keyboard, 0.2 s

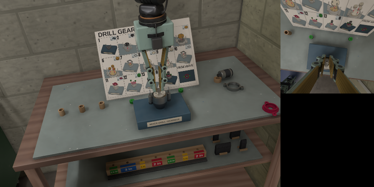R 12 500 779, 0 100 0, 99 0 14, 15. Camera 637, -6 56 82, 99 11 0

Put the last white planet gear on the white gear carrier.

> z15
